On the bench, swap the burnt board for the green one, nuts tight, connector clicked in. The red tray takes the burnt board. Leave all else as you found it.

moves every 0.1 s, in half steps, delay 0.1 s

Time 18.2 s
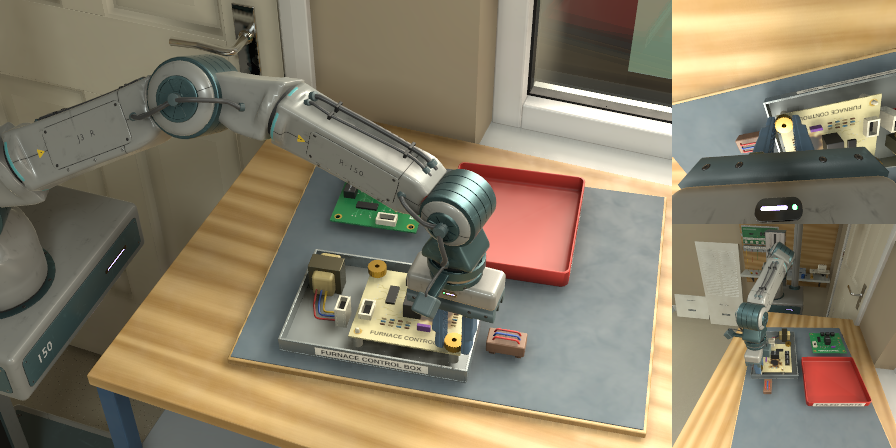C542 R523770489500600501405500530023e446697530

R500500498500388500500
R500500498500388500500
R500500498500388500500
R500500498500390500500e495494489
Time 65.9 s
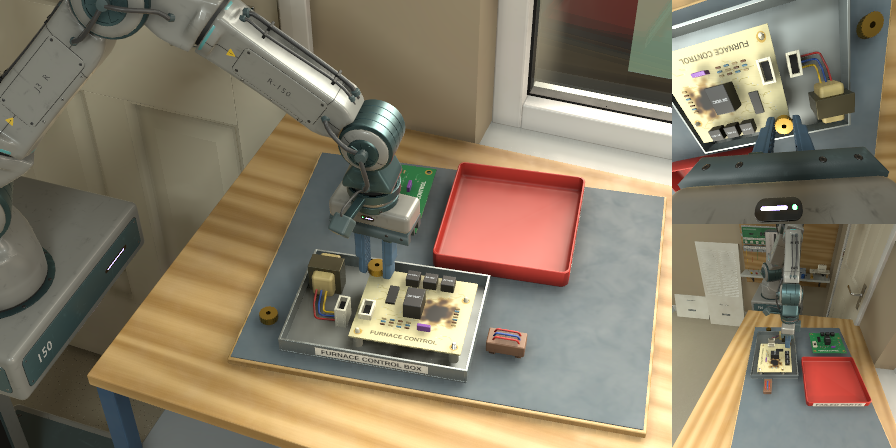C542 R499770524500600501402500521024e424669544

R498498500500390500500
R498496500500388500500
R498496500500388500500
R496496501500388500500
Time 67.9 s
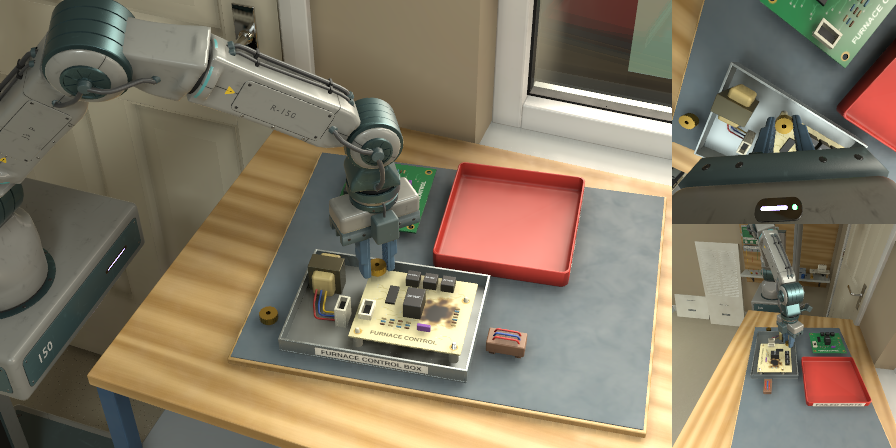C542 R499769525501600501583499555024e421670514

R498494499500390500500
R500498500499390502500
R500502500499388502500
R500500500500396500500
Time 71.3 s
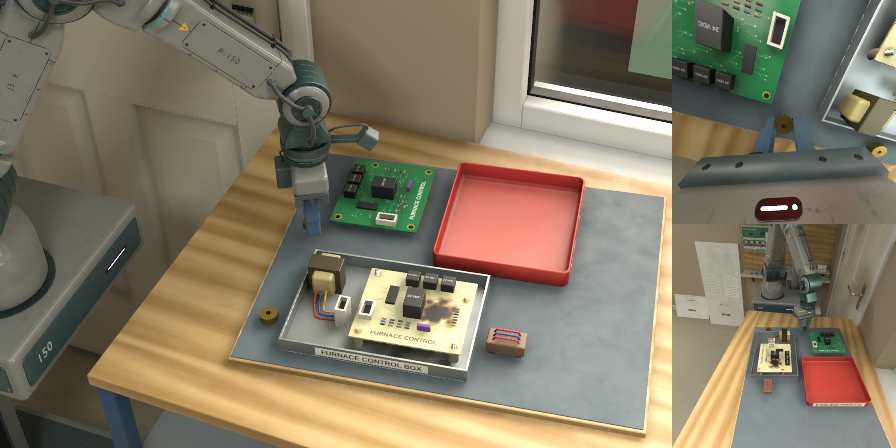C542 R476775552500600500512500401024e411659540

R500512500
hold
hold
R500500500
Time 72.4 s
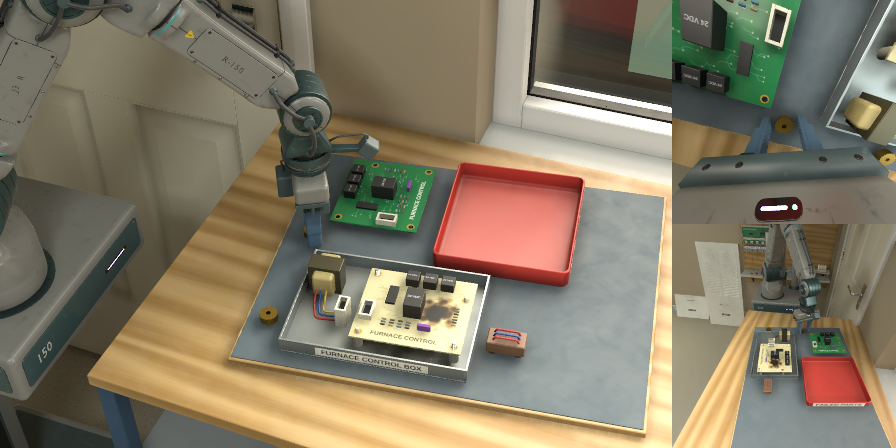C542 R476777552500600500512500401038e412659540

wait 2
R500486500
R500470498
R504448493500502498500
R512436483499504496503
R531440459498510492500
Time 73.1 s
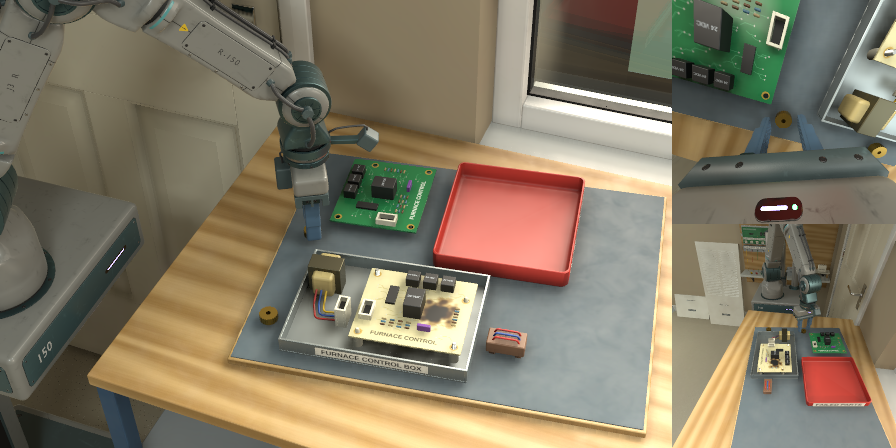C542 R477770551501600500511499401038e407656539

R548454435497516486500
R562474417498520482500
R567488411497522480504
R568498409497522480500
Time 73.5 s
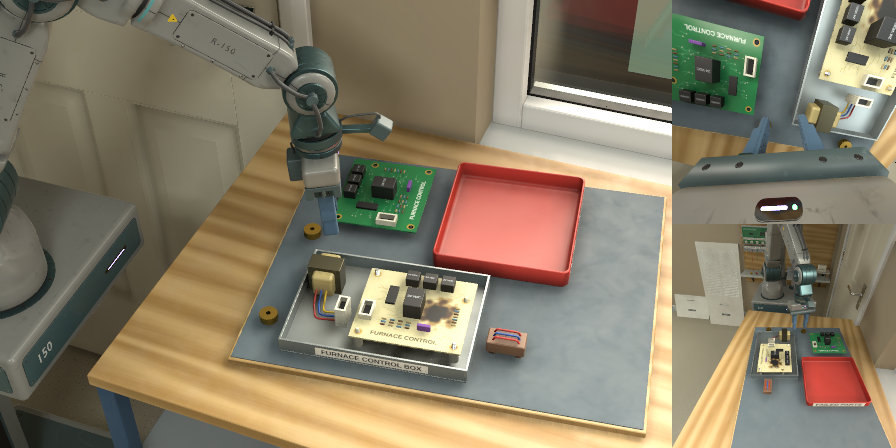C542 R487761538510599497500497400045e407657535

R568500409497522478503
R568500409499520478500
R567498411499520478500
R561498421499518480500
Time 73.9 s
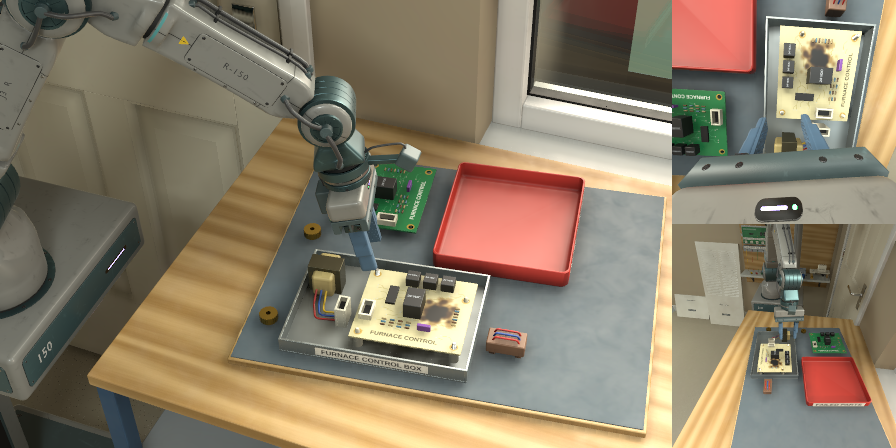C542 R501761520524597494484497401048e413660530

R550500434500516484500
R534504452501510487500
R521508470500506492503
R509506487
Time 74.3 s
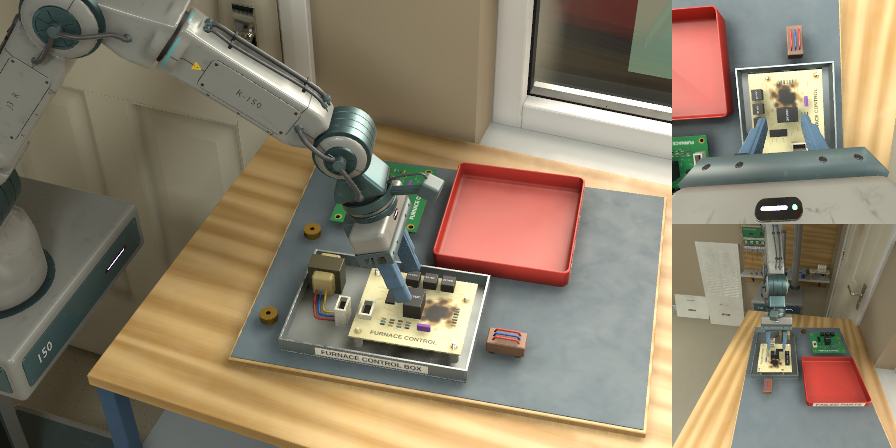C542 R511762508533594491475500403049e416663526

hold
hold
hold
hold
R500514502
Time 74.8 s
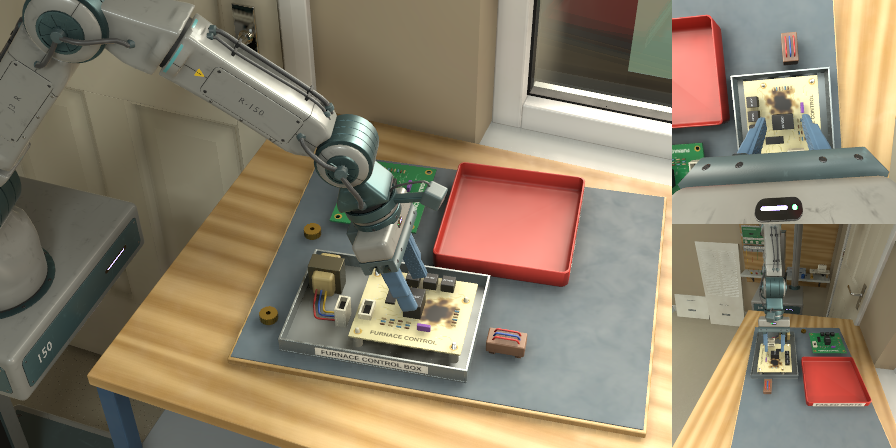C542 R511762507534594491474500403051e416663526

R502528501
R502534501500500498500
R502530501
R500518502
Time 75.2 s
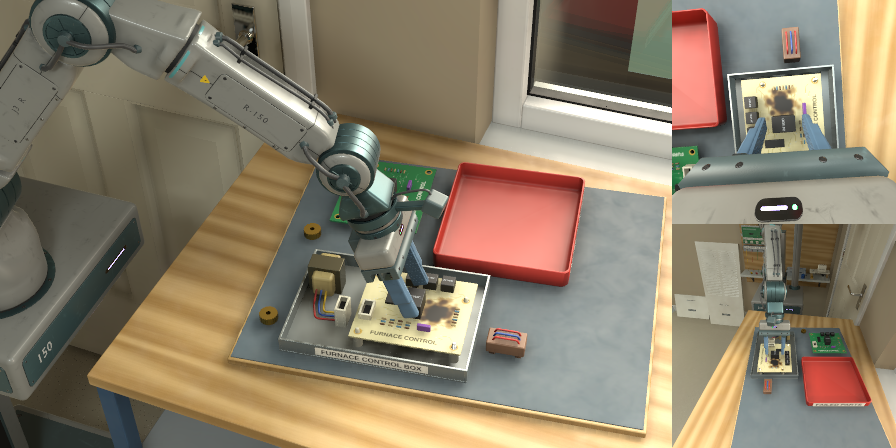C542 R512767507535593491474500403051e419665526

hold
hold
R500498500500500500475
hold
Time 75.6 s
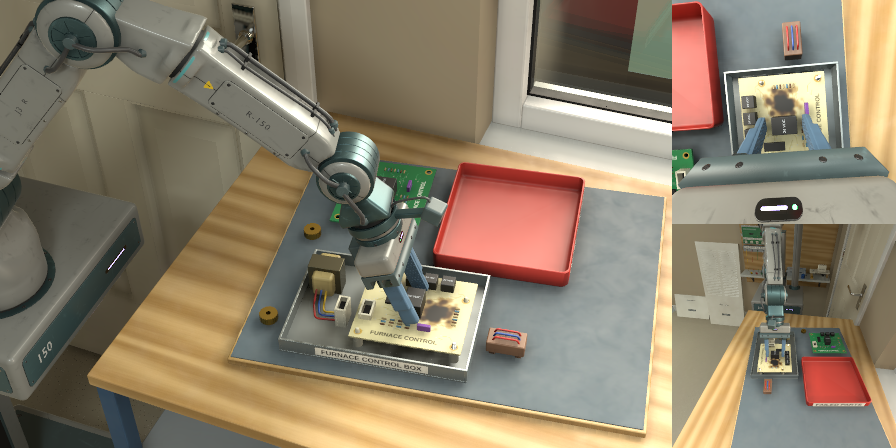C542 R512769507535593491474500403049e419665526

R500500500
hold
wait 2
R500492500
R500484500
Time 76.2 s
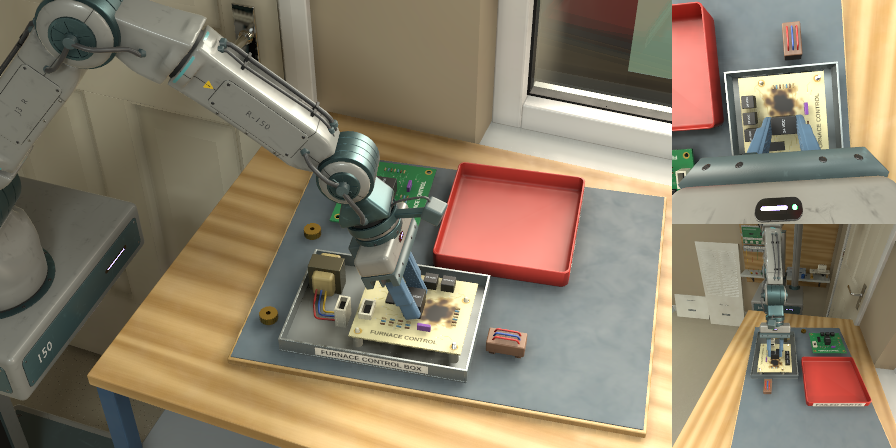C542 R512769507535593491474500403033e419665526

R500478500
R500480498
R500486498
hold
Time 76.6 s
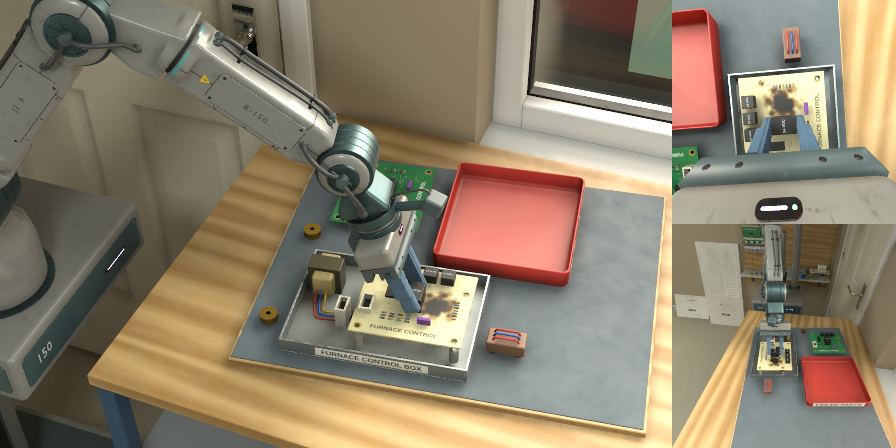C542 R512765507535593491474500403033e418664527

hold
hold
R503486505
R510474514
R527474534
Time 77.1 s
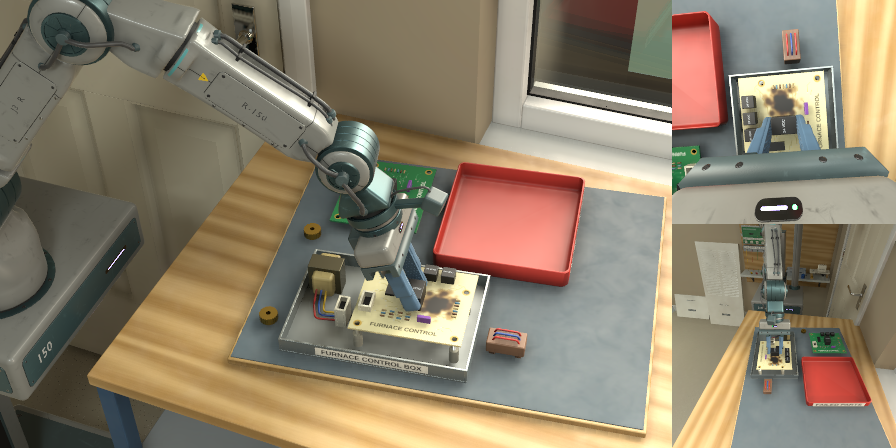C542 R512763507535593491474500403033e417664527

R547484556
R562494575
R568496582
R571498585
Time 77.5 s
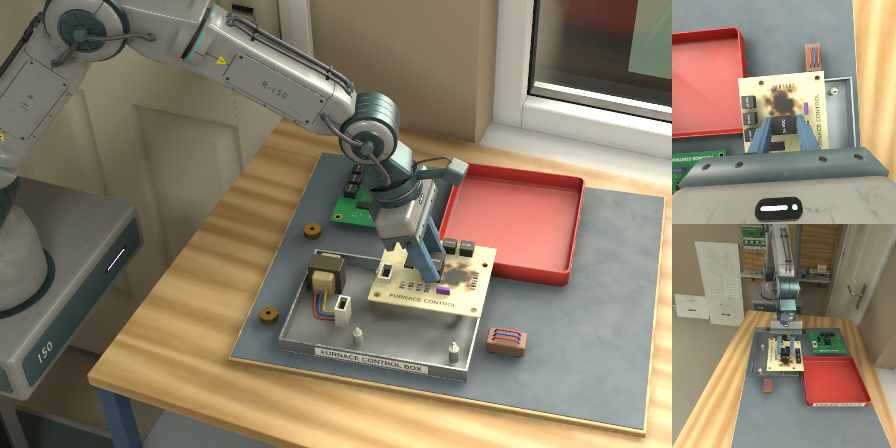C542 R522760520534593491474500403033e424668534

R573498585500502498500
R573500587
R571500585
R568504584
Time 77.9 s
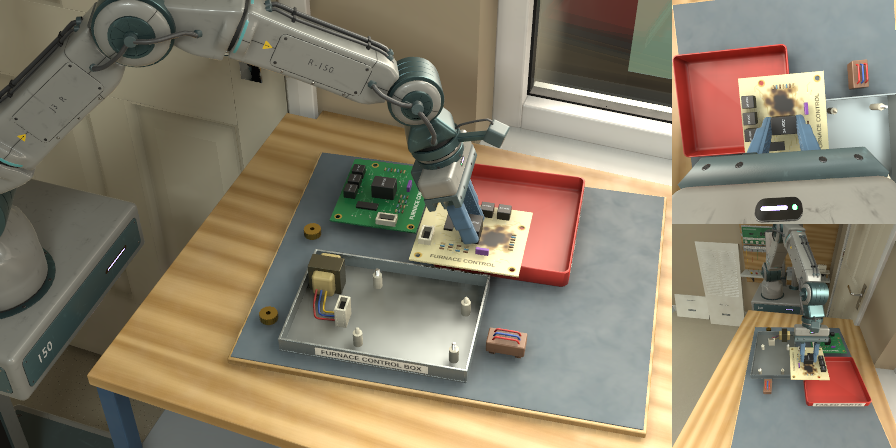C542 R537760537535593490473500404033e434679543

R563510577
R547530558
R529546534
R512552514
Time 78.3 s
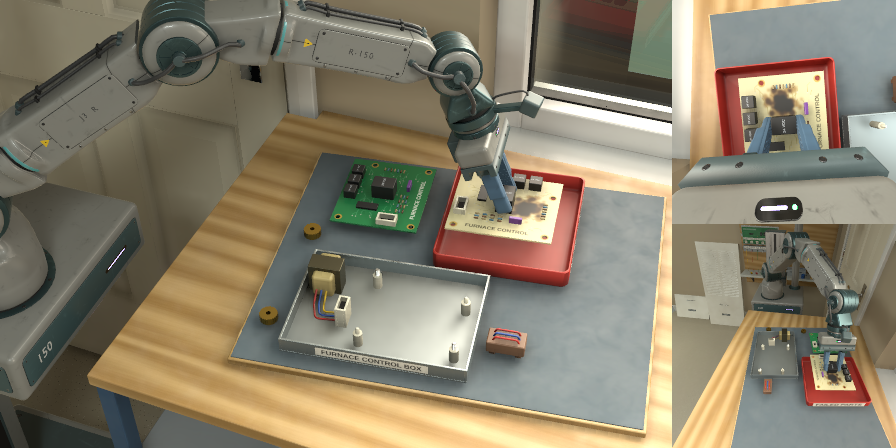C542 R548765552535593490473500404033e443691549

R503546503
R500534500
R500524498
R500512498
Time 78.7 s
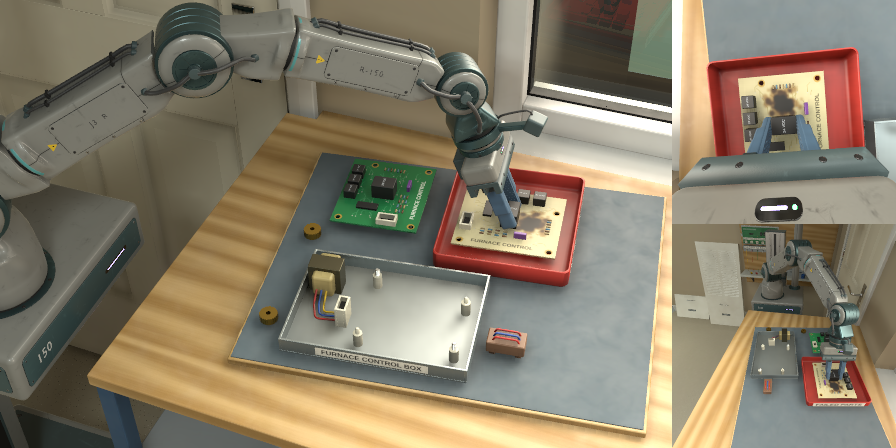C542 R549773553535593490473500404033e444694550

hold
hold
R500500500
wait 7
R500500500500500500519
hold
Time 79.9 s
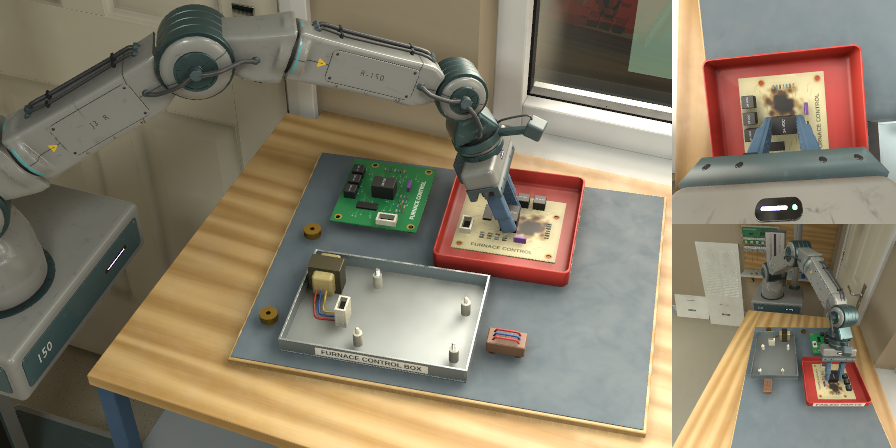C542 R549774552535593490473500404033e444694550

hold
hold
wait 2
R500488500
R498474500500498500500
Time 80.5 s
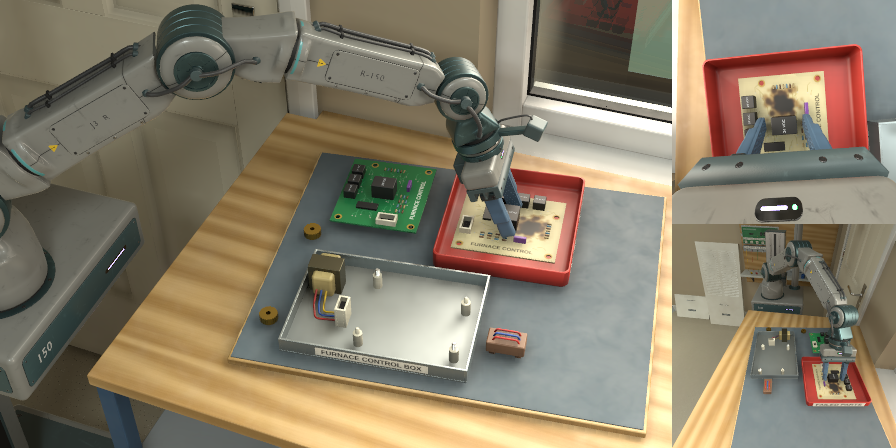C542 R549773552535593490473500404052e444694550

R486456503499488502500
R473450509500476506500
R457458517499458511500
R444476522497444513500
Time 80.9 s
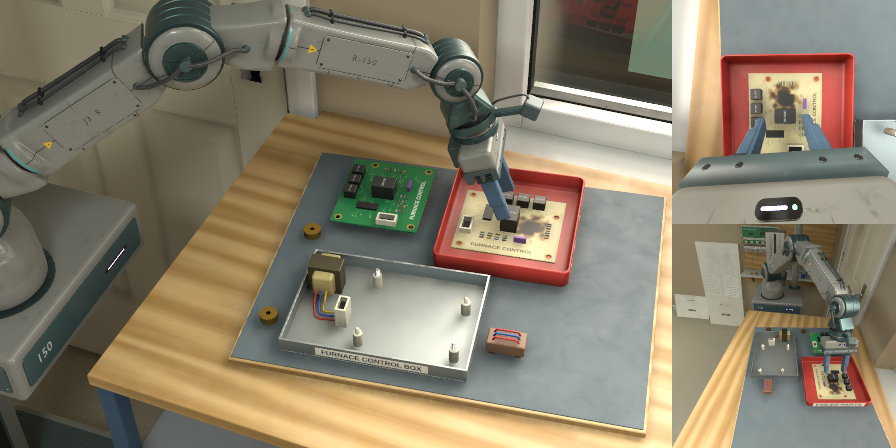C542 R544765554533594495489499401052e440687547

R436490526497436513500
R433498527499434511497
R432502525502434508500
R434500527504434507500
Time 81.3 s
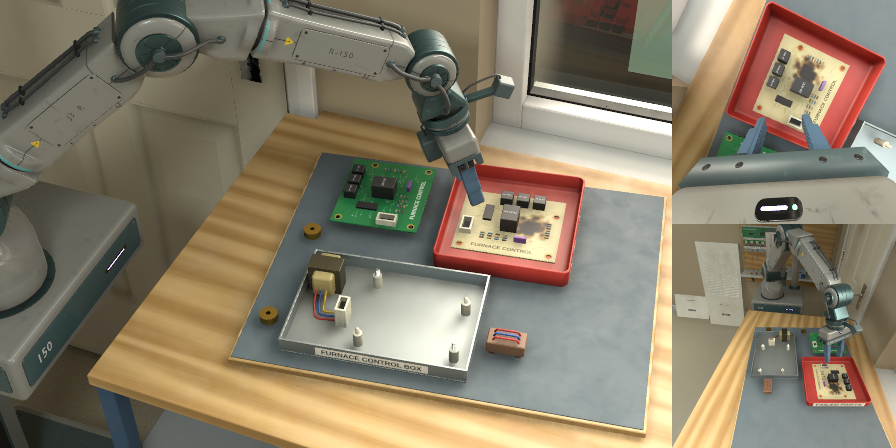C542 R530763560526596507535498406049e434678540

R434500527503434505500
R434500527503434503500
R433500527506434500500
R434500527508434498500
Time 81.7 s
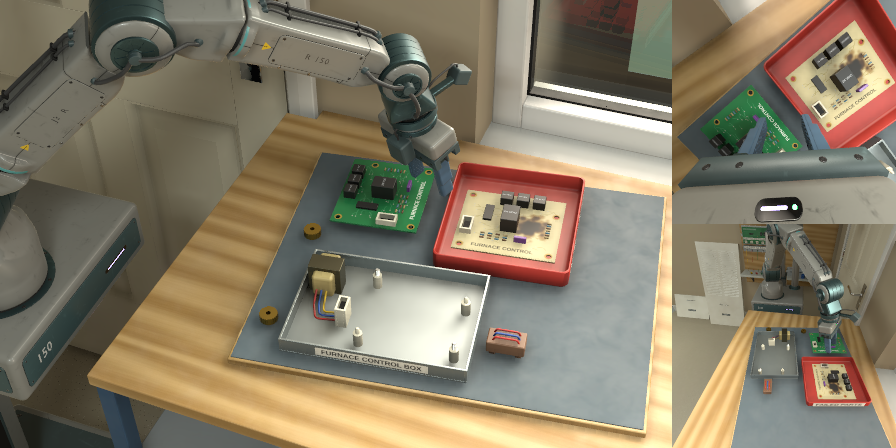C542 R517763565518596520573501432049e428673532

R436500526509434496500
R438500526509438496500
R451504518507454496500
R470508512505470497500
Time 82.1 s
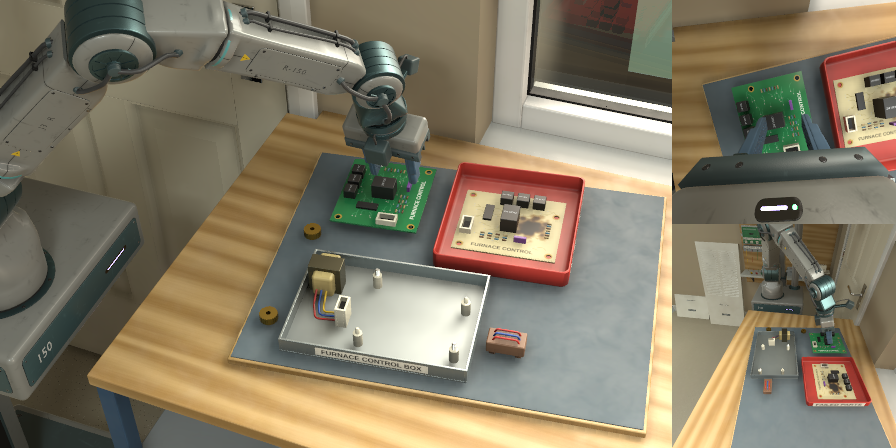C542 R505763570510594531595500467049e424670524

R487506505
R497502503502494500500
hold
hold
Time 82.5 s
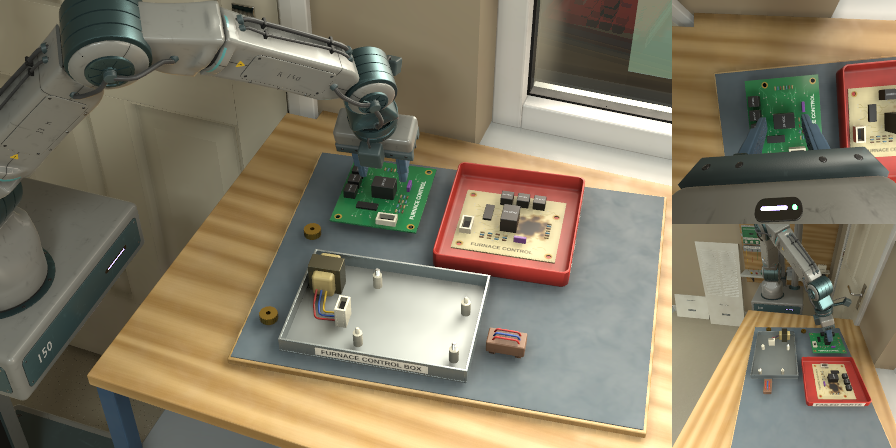C542 R503764571509594533597500474049e424670522

hold
hold
R500510500
R500520502
R499528502
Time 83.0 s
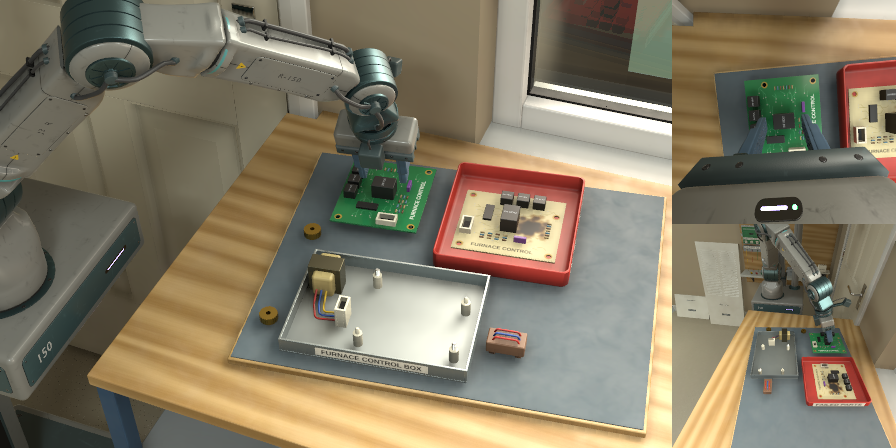C542 R503766571509594533597500474049e425671522

R499528502501500498500
R499526502
R500518502
R500510500
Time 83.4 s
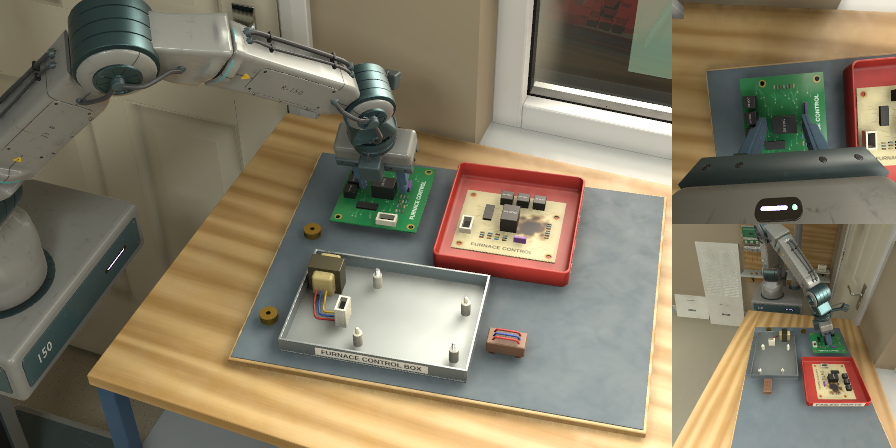C542 R503771571510594534597499474049e427673522

R500504500
hold
R500500500500500500477
hold
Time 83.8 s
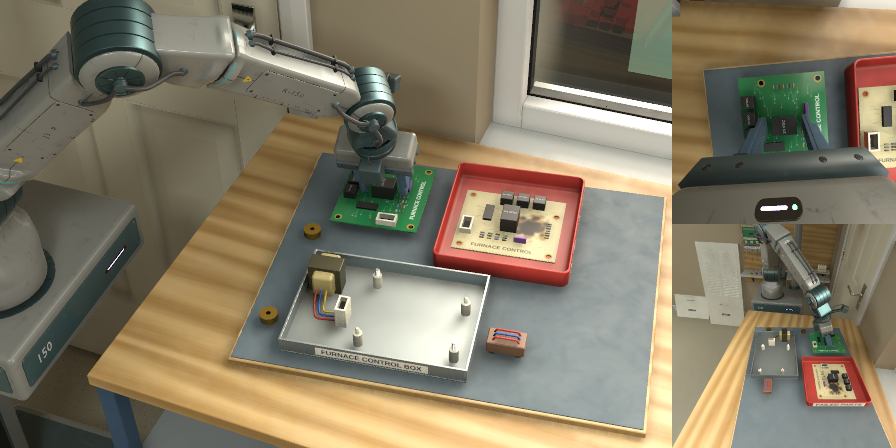C542 R503772571510594534597499474034e427673521

hold
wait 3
R500484500
R500468498
R501450487499508502500
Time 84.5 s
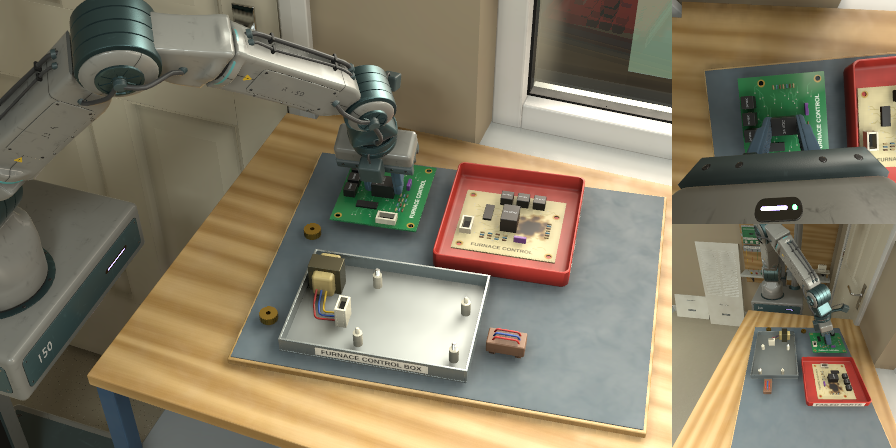C542 R503769571510594534597499474033e426672522

R503446470497520503500
R506456451495534505500
R506474435493544506500
R509490428493550506500
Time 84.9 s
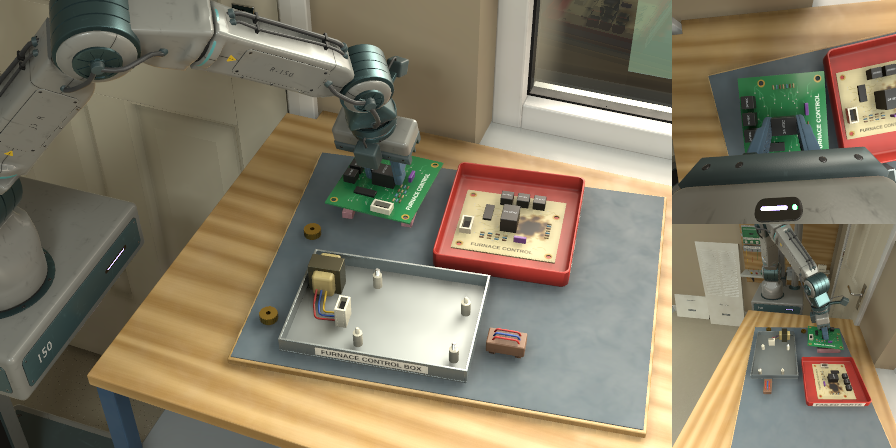C542 R504761562513595528589501454033e420667523

R508498426493552506500
R508500426493552504500
R508500426494552501500
R509498428494552501500
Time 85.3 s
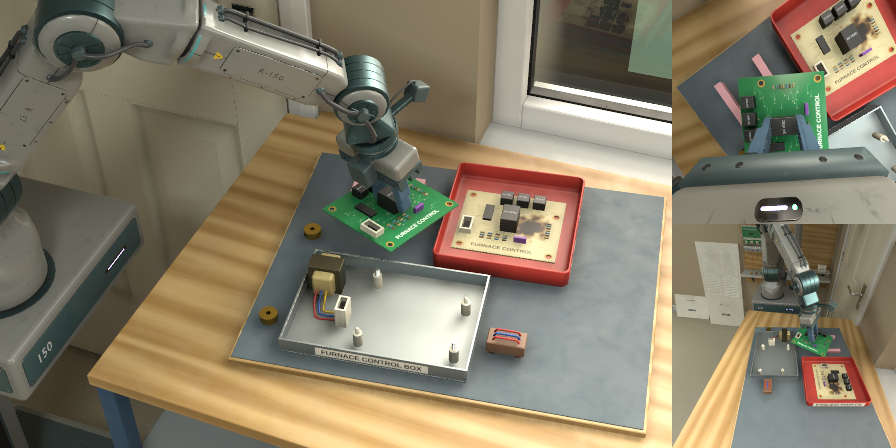C542 R506761547519596518566501425033e417664524

R509498428496552499500
R508500426498552499500
R508500426497552497500
R508498426497552495500
